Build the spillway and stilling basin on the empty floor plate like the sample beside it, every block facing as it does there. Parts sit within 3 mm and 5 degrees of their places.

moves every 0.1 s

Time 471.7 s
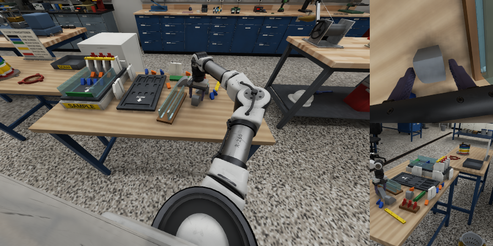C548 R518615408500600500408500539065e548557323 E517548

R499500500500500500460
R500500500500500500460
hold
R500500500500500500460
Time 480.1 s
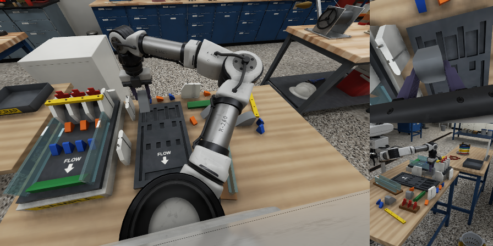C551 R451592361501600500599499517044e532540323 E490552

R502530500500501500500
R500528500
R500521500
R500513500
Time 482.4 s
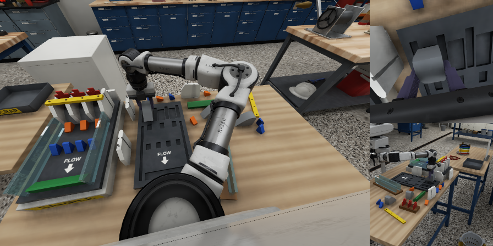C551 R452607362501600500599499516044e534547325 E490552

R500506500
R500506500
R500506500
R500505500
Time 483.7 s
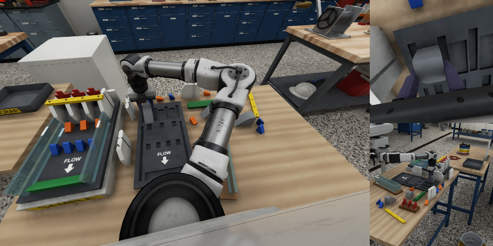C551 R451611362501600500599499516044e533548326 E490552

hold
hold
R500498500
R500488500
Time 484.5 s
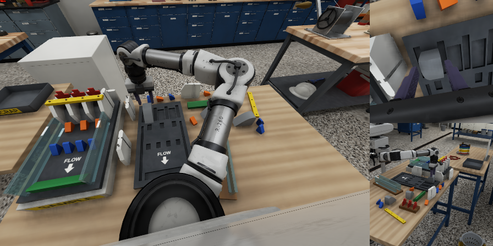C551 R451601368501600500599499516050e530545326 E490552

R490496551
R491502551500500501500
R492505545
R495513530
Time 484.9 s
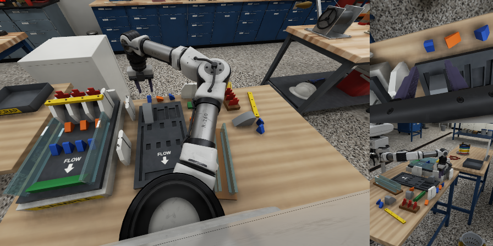C551 R447601389500600499599500516050e517548332 E490552

R498520515
R499519506501501500500
R499514501
R499508500
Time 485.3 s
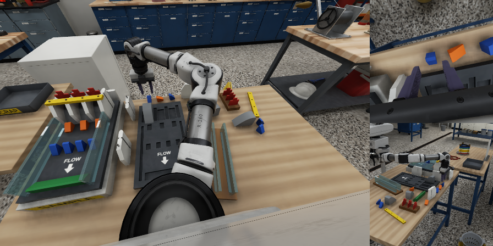C551 R446608393500600500599500515042e514552334 E490552

R500503500
hold
hold
R501509500500501500500
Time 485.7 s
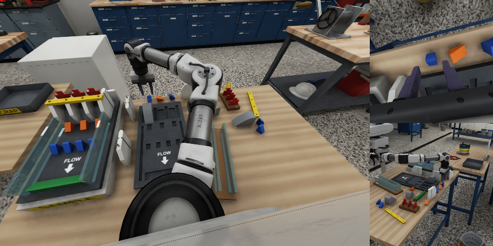C551 R446609393500600500599500515042e515552334 E490552

R501518500500502500500
R501523500
R500522500
R500518500
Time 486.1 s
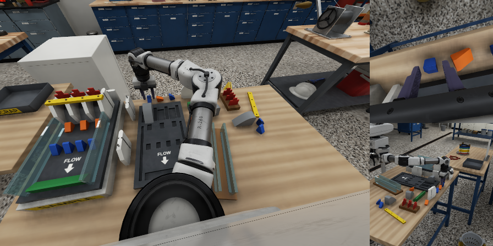C551 R447618393500600500599500514042e515556335 E490552

R500512500
R500506500
R500502500
hold
R500500500500500500460
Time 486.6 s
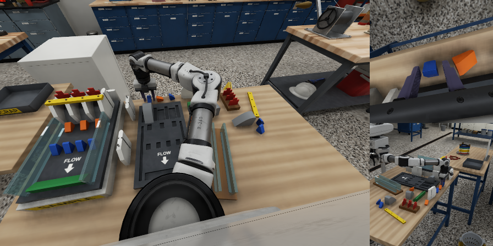C551 R446621393500600500599500514042e516558335 E490552

R500500500500500500460
R500500500500500500460
hold
R500500500500500500460
hold
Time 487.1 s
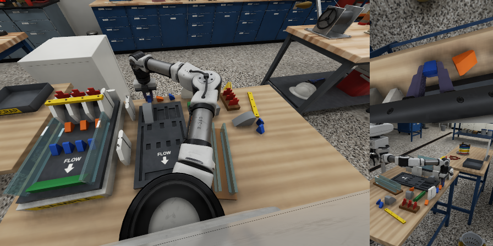C551 R446621393500600500599500514022e516558335 E490552

hold
hold
R500497500
R500491500
R500487500
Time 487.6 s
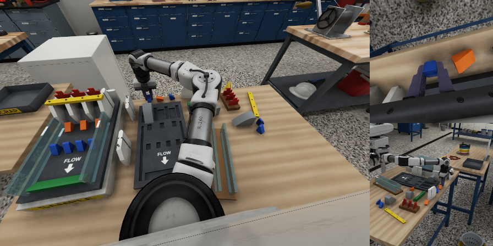C551 R446618393500600500599500514021e516557335 E490552

R500487500
R500491500
hold
hold
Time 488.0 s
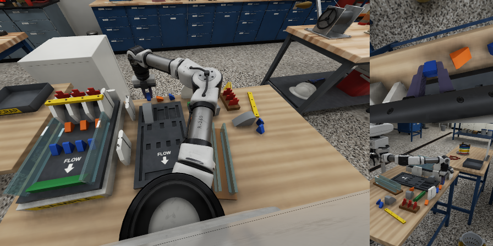C551 R447615393500600500599500514021e515555334 E490552

hold
R500486500
R501472498
R506461488
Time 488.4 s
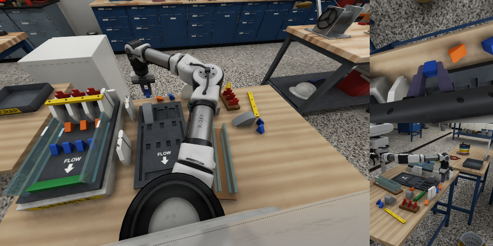C551 R447608392500600500599500514021e515553334 E490552

R512460476
R518469461
R523482450500499500500e544487479
R526492444
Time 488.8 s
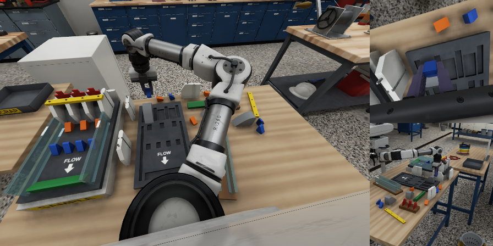C551 R455596374500600501599500514021e529544327 E490552

R527497443
R527500443499499500500
R527501443
R527501442
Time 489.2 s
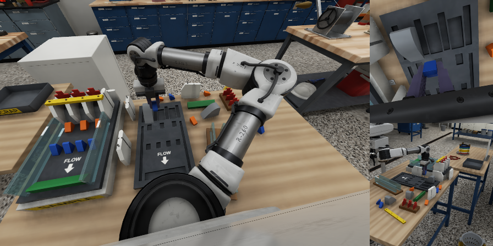C551 R466596349500600501599500515021e547541314 E490552

R527501443
R526504443499499500500
R525509445e532508467
R521519455
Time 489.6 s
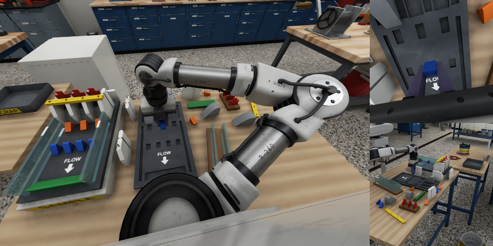C551 R477598325500600501599500516021e562541299 E490552

R516529467
R508532482
R502529493500500500500
R500521499
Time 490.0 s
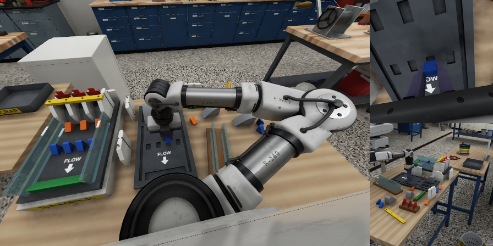C551 R480611318500600501599500516021e567546294 E490552

R500513500
R500506500
R500503501
hold
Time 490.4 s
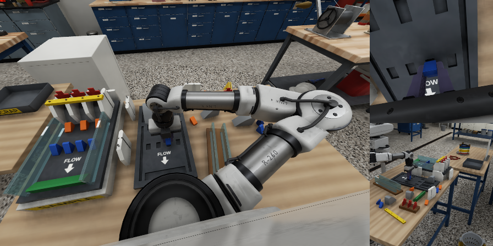C551 R480614319500600501599500516021e567548295 E490552

R500500500
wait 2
R499503500
R499505499499499499500
R499506499
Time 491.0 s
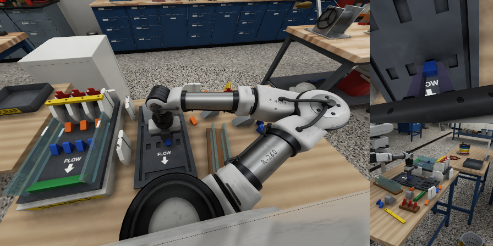C551 R480615318500600500599500517021e567548296 E490552

R499506500500500500500
R500506500
R500506500
hold
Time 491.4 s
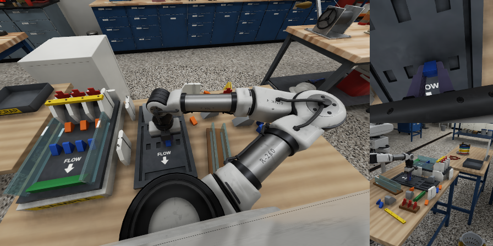C551 R480618318500600500599500517021e567549296 E490552

hold
hold
R500501500500500500510
R500501500500500500509
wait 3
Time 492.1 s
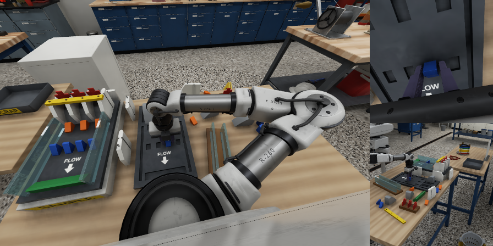C551 R480618318500600500599499517030e566549297 E490552

hold
R500493500
R500481500
R506468502500497500500
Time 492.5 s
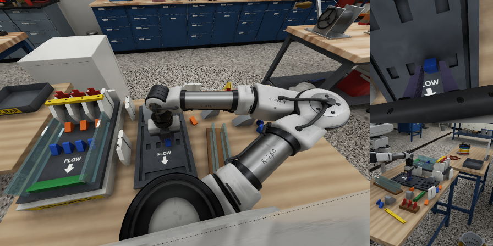C551 R480612319500600500599500517030e566547296 E490552

R515458505500491500500
R529459509500486500534e516503473
R543469514500481500500e522517468
R553480517500477500500e523524465
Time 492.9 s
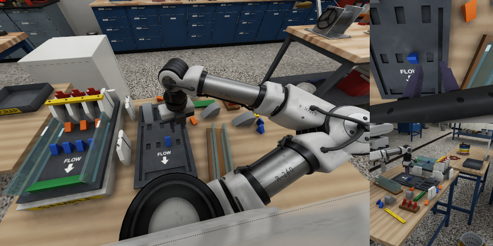C551 R494597323500600500592500540040e573549285 E490552

R557488519500475499500e519512461
R559494520500473499500e514503460
R559498519500472499500e511500462
R559500519500471499500e507496466
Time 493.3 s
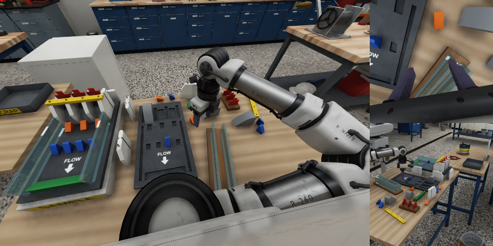C551 R519595331499600500569500573064e580552268 E490552

R559500520500470499500e505499474
R559500520500471499500e503497479
R559501520500471499500e502498485
R559501519501472499500e502505492
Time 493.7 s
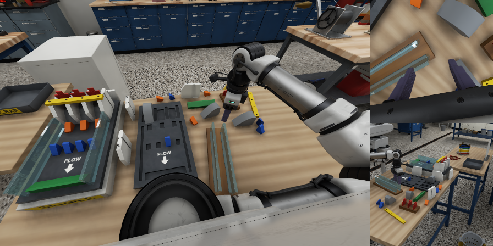C551 R545594339500600500532500595064e581551259 E490552

R558502520501474499500e500498495
R556504519500477499500e499495499
R552504518500480499500
R544508515500484500500
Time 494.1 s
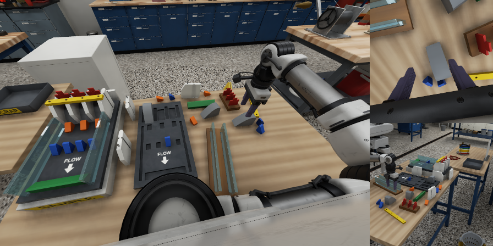C551 R568596346499600500500500600064e581552258 E490552

R534512512500488499500
R522513508501492499500
R510513505
R503510502
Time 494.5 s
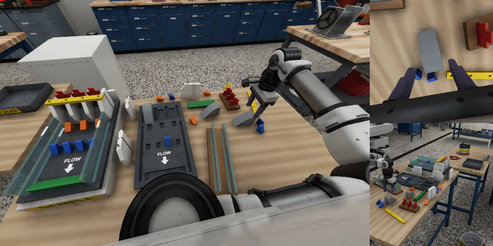C551 R576601349500600500491500600064e582556260 E490552

hold
hold
R500500500
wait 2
R499510500499499500500
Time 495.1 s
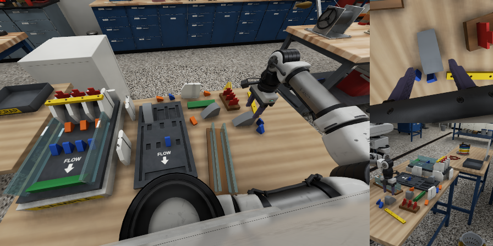C551 R576602349500600500491500600064e582557260 E490552

R498519500499498500500
R499523500
R500521500
R500517500
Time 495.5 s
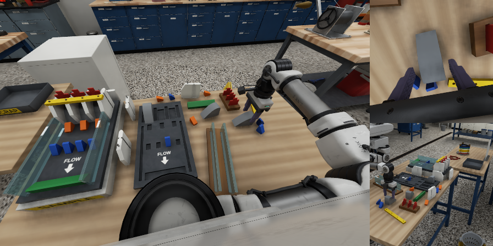C551 R576611349500600499489501599064e583561260 E490552

R500513500
hold
R500502500
R500500500500500500460
R500500500500500500460
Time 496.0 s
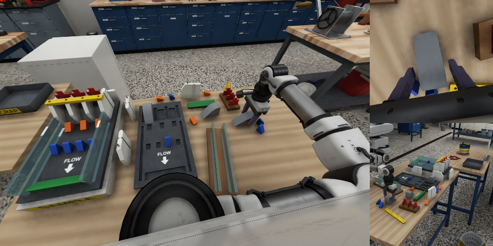C551 R576614349500600499489501599064e583563260 E490552

R500500500500500500460
hold
hold
R500500500500500500460
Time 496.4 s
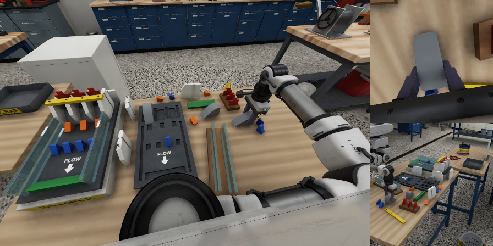C551 R576614349500600499489501599044e583563260 E490552

R500500500500500500490
R500500500500500500490
R500499500500500500490
R500494500
R500489500
R500486500
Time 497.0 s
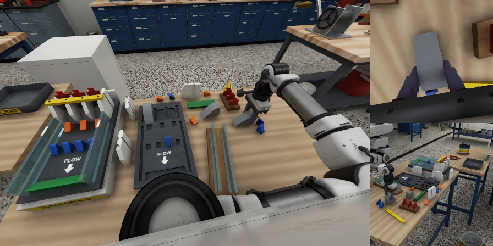C551 R576612349500600499489501599044e583561260 E490552

R500487500
R500492500
R500497500
R500499500
hold
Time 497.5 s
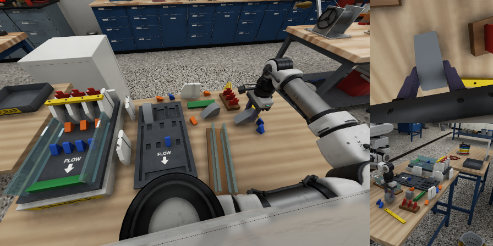C551 R576609349500600499489501599044e582560260 E490552

R499497500
R496486500500496500500
R490474501500492500500
R475467504500486500500
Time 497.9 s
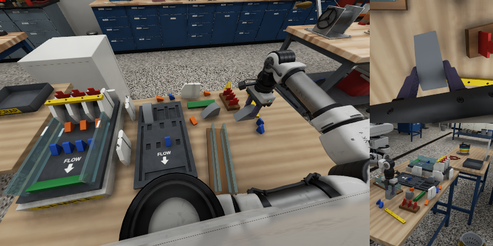C551 R573601350500600499481501598044e582557261 E490552

R458468507500480500500
R446475510500475500500
R440484511500472500500
R437491511500470500500
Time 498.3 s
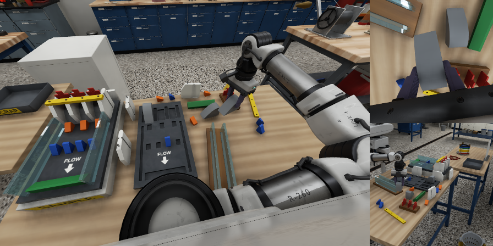C551 R549592354500600499445501583044e579552270 E490552

R436495511500468500500e488490530
R437499510500467500500e485486531
R437500510500467500500e483490534
R437500511500467501500e481497538
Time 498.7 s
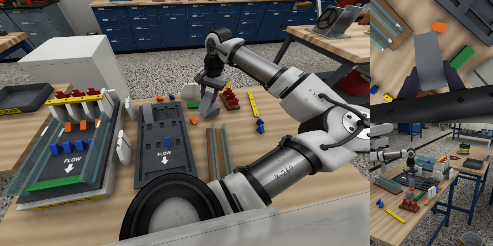C551 R522592359501600499412501547044e573547284 E490552

R436501511500467501500
R436503511501469500500
R438507511501472500500
R444513510500476500500
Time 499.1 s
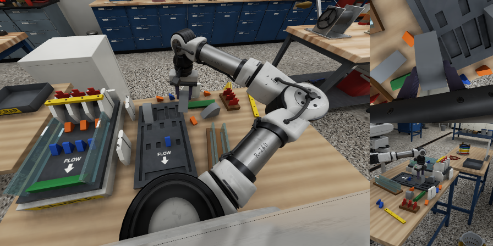C551 R495594364501600500400501504044e562548302 E490552

R452519508500480500500
R466523505500485501500
R481524503500490501500
R492520501500495500500
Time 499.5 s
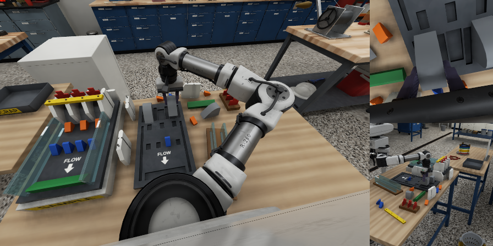C551 R482604366500600500401500484044e554554313 E490552

R498513500
R500506500
R501502500
hold
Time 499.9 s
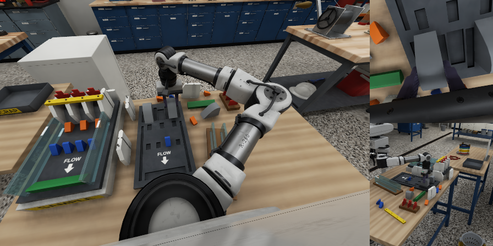C551 R482607366501600500401501483044e554555313 E490552

R500500500
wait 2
R500501500
R500504501500499500500
R500506501
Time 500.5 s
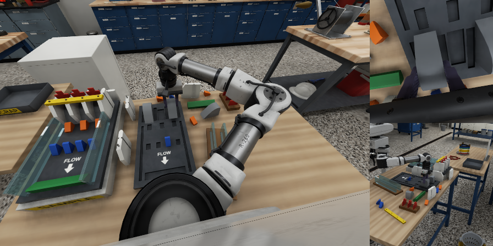C551 R482608367501600500401501483044e554556314 E490552

R500505500
R500505499
R500505500
hold
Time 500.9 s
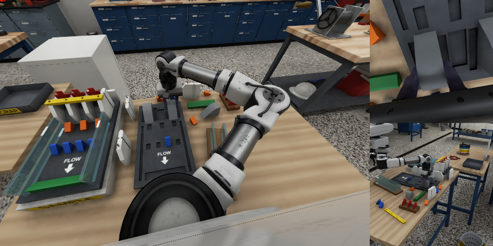C551 R482611367501600500402501483044e554557314 E490552

hold
hold
R500501500500500500510
R500501500500500500506
hold
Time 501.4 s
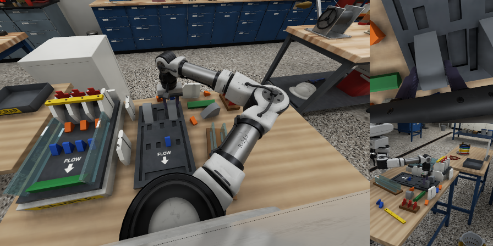C551 R482611367501600500402501483054e554557314 E490552

hold
R500493500
R500481500
R505469503500503500500
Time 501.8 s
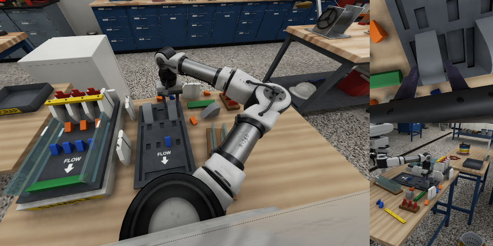C551 R482606367501600500401501483050e554556314 E490552

R512461508500508500500
R524465518500516500494
R537478529500525500500
R545491535499533500500
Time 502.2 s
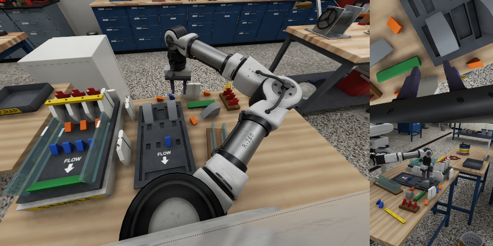C551 R494593376500600500401500512044e554549311 E490552

R547497537500537500500
R547499537500539500500
R548501537500540500500
R547503537501539500500
